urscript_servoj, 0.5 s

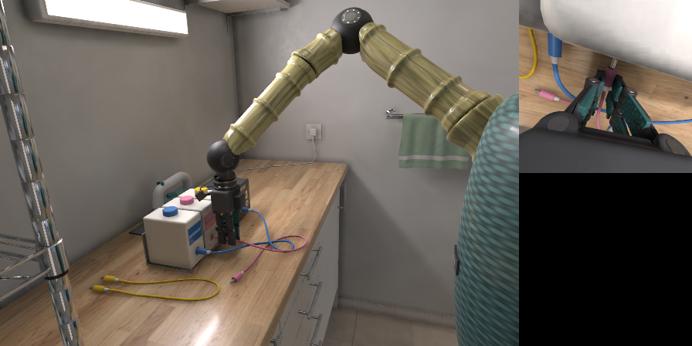R joints 131 22 30 105 -53 -48 43, 739 -144 58, 1 0 -100, 8 -100 0, 14. Torso joints 652. Base. Camera 276 606 502, 41 -87 -29, -91 -42 -5
servoj([2.2923, 0.3825, 0.5306, 1.8267, -0.9261, -0.8396, 0.7551])
rq_move(223)
set_torso([0.652])
set_base([0.000, 0.000, 0.0000])

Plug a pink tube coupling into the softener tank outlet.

servoj([2.2714, 0.3782, 0.5408, 1.7819, -0.9038, -0.8679, 0.7231])
rq_move(254)
set_base([0.000, 0.000, -0.0003])
